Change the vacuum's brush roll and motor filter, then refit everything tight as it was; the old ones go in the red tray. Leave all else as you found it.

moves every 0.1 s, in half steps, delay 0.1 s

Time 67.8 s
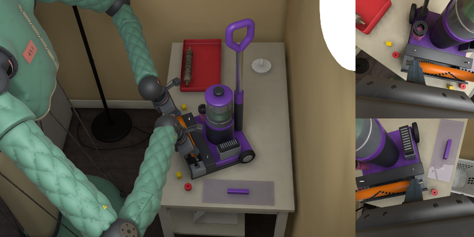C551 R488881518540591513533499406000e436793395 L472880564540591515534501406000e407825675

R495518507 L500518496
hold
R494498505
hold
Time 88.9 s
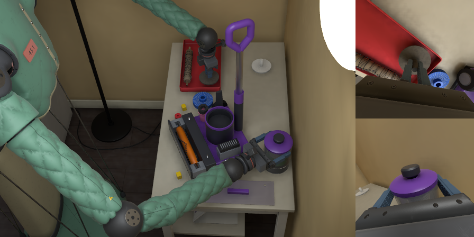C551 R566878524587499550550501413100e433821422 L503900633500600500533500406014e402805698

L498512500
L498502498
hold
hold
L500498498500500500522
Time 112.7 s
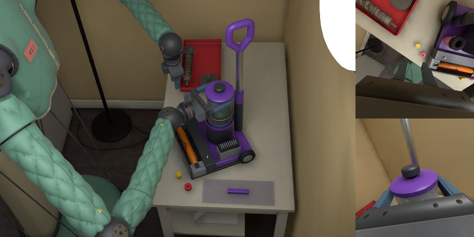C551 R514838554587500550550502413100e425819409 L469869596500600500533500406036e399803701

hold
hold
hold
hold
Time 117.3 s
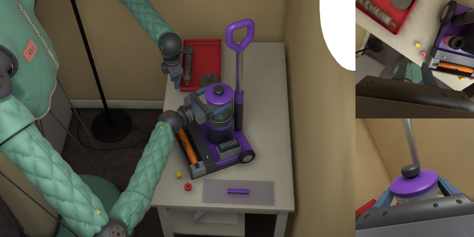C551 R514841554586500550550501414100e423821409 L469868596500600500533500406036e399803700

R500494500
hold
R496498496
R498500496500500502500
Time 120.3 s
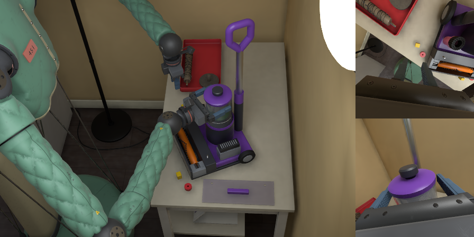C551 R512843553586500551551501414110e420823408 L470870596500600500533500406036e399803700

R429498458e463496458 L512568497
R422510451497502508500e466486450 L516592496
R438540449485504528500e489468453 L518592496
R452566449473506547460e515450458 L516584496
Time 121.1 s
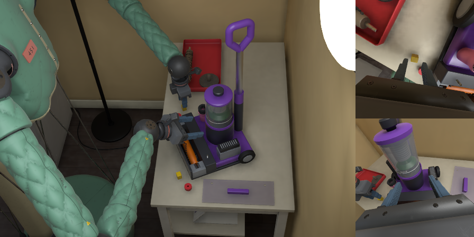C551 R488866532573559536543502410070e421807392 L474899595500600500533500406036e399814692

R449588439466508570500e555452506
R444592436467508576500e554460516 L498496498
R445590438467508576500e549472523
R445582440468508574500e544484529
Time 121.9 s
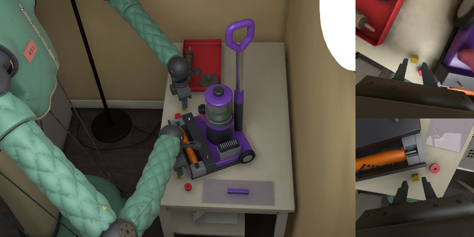C551 R469899511500600500534500406037e434800398 L475899595500600500533500406036e399814692

hold
hold
hold
hold
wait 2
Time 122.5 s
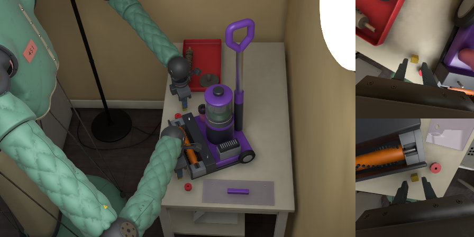C551 R469899511500600500534500406037e434799398 L475899595500600500533500406036e399814692

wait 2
R498508498500502500500 L498508500
R498520498 L498520500
R500524500 L498522498
R500522498 L500520498
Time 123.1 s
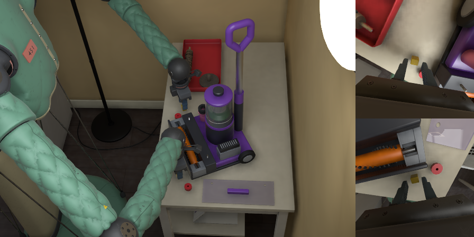C551 R469903511500600500533500406037e434801399 L475903596500600500534500406036e398815691

R498512498 L500512498
L498502498
hold
R498496498500500500464 L498496500500498500464
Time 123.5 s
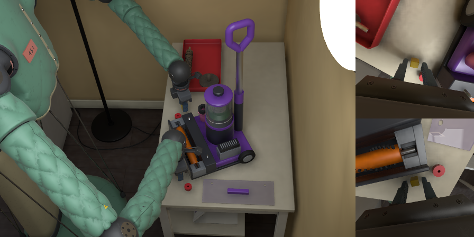C551 R469905511500600500533500406037e433802399 L475905595500600500533500406036e398816690

hold
hold
hold
hold
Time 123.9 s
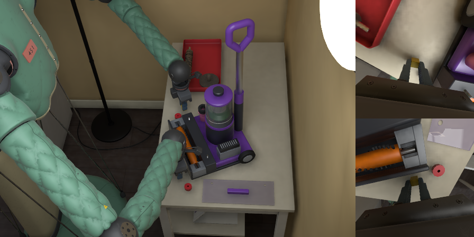C551 R469904511500600500533500406020e434802399 L475905596500600500534500406020e398816690

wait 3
R498480498 L497478492
R498456498 L494458481
R500428500e513470486 L489440455
R506412499e519462488 L484430429
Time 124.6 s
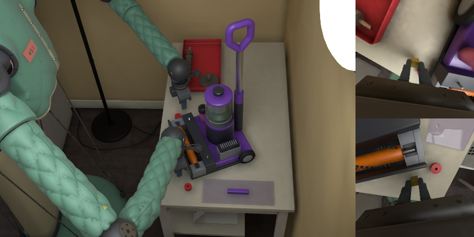C551 R469896511500600500533500406020e434798397 L474897591500600500534500406020e400816690

R537420506e529466503 L480424416500502500500
R568446514e539476522 L480428414
R576468517e540484532 L483452419
R566486515 L484478433
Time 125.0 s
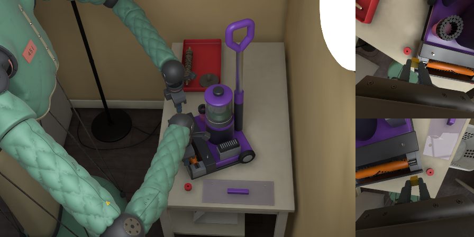C551 R481883513499600500533500406020e441792399 L470883573500600500534500406020e406820682

R539508508500498498500 L489506459e520516465
R514524502 L492526481
R500532500 L495534494
R498530500 L496532498
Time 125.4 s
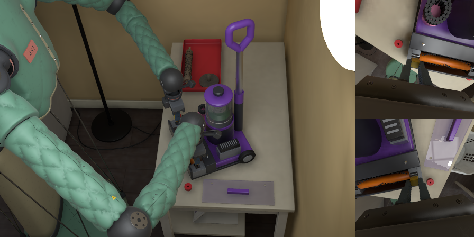C551 R487888514500600500534500406020e442794403 L468888567500600500533500406020e408823677

R498516500 L498516500
L500504500
hold
hold
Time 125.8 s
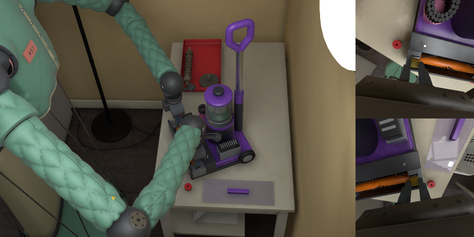C551 R487890514500600500534500406020e442795403 L468890567500600499533500406020e407824677

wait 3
L498498502
hold
hold
R498496502
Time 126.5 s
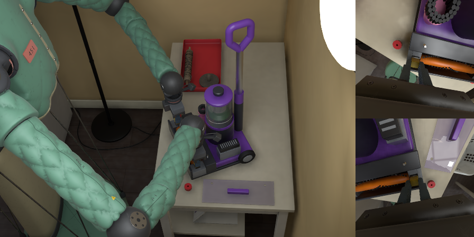C551 R487890515500600500534500406020e442795403 L468890567500600499533500406020e407824677

hold
R498498500 L498498498
R498502498 L498502498
R498506500 L498504500
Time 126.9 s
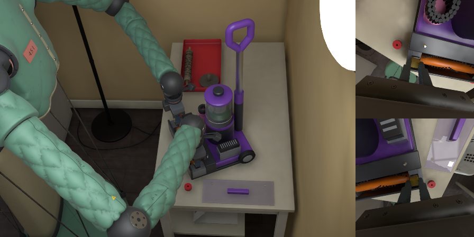C551 R487890515500600500534500406020e442795404 L468891567500600499533500406020e407824677

R498508500 L498508500
R498508500 L498508500
R498508500 L498508498
R498508500 L498508498
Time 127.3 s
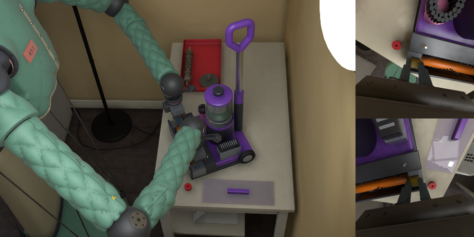C551 R487893515500600500534500406020e442797404 L469893567500600499534500406020e407824676

R498508500 L498510500
R498508498 L498508500
R498506498 L498506500
hold
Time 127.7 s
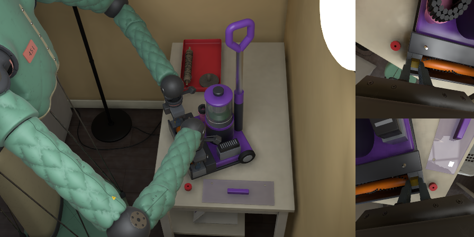C551 R487895515500600500534500406020e442797405 L468895567500600500533500406020e406825676

hold
R500500500500502500510 L498500500500500500510
R500498500500502500516 L498498500500500500516
R498498498500500500500
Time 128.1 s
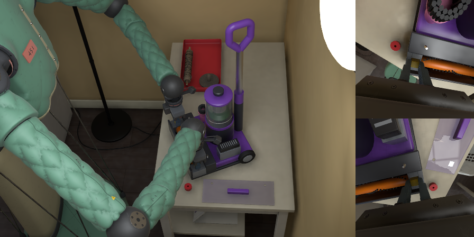C551 R487895515500600500533500406036e442798405 L468895567500600500534500406036e406825676

hold
hold
R498492500 L498494500
R500474500500498500500e510486501 L498478500
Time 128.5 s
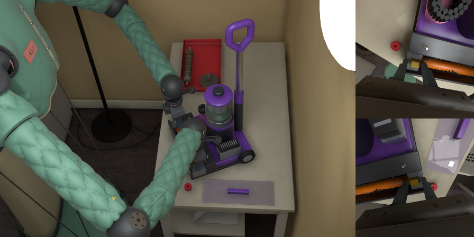C551 R487894515500600500533500406036e441797404 L468895567500600499534500406036e406825676

R504456498500490500500e516474496 L498460502500494500500
R517462488500462500500e520466496 L490452517500468500500
R530480478500432500500e524462499 L482454532500440500506
R539492473500418500500e527460503 L477458543502420500500
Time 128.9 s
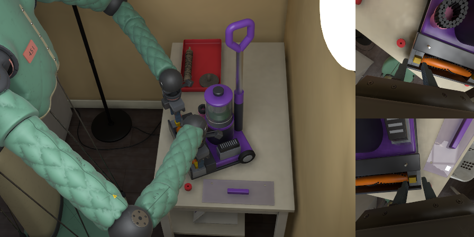C551 R491888512500600500558500419036e445790403 L467886571500600499555500417036e402824680

R537500474500418500500e525464505 L477464549502412500500
R539506471500416500500e523468507 L476468551500408500500
R539508473500416500500e521472510 L475468549500410500500
R541508473500414500500e521474512 L477468547500412500500
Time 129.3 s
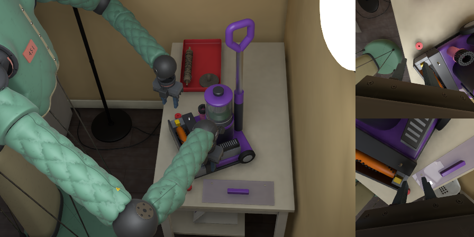C551 R500889506500600500595500469036e449782403 L462878582500600500595500470042e388826685

R539510471500414500500e522476514 L479470543500418500500
R539508473500414498500e520480514 L484478532500438500500
R537508474500416498500e520482516 L488484519502462500500
R539510471500414500500e518484516 L493490509502480500500
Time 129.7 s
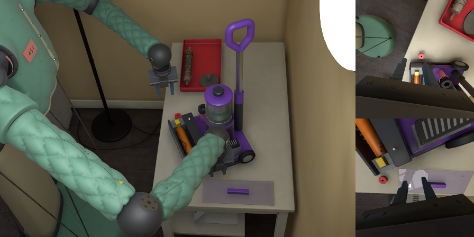C551 R509892500500600500594500534036e453776404 L458874589500600499598500518042e379828687

R539510473500416500500e518486518
R541510471500414500500e518488520
R539508471500414500500e516490518 L498498500
R537508472500416500500e514492519 L498498500
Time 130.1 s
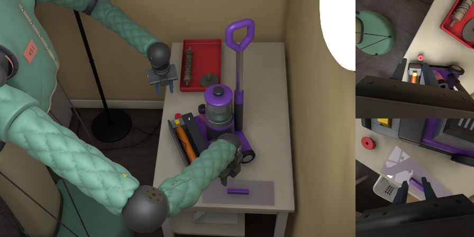C551 R518895494499600500554501584036e456772406 L458873590500600500598500520042e378828687

R535510476502420500500e515498522
R526518481500438498500
R517522488500462498500
R505514493500484500500
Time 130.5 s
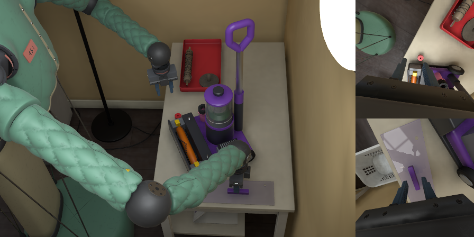C551 R524899490500600500511500599036e458772409 L458874590500600500598500520042e378828687

hold
hold
hold
hold
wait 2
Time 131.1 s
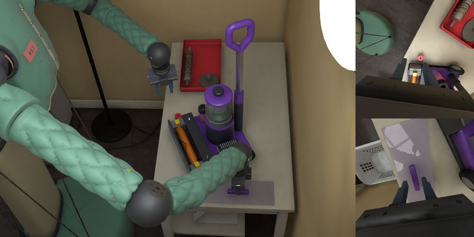C551 R525900490500600500510500600036e458772409 L458873590500600500598500520042e378828687

R498512500
R498526500
R498530500
R500524500
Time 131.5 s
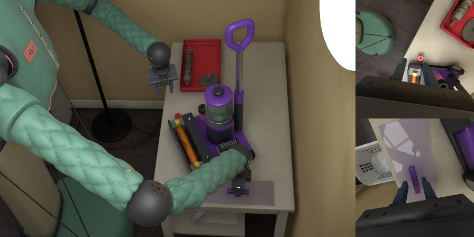C551 R524905490499600500510500600036e458776411 L458873590500600500598500520042e378828687

R498514500
hold
hold
R498496498500500500464
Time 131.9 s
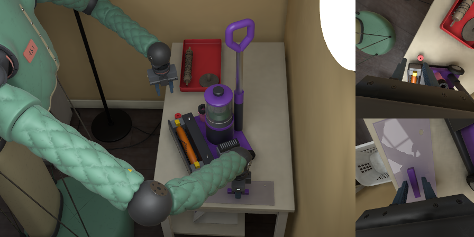C551 R525907490500600500510500600036e458777412 L458873590500600500598500520042e378828687

hold
hold
hold
hold
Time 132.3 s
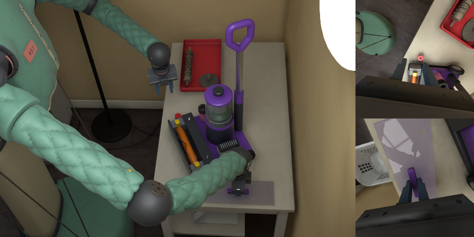C551 R524907490499600500510500600015e458777412 L458873590500600500598500520042e378828687

hold
R498474498
R498448500e505474491
R498414500e506456481
R491396505500508500500e503450475
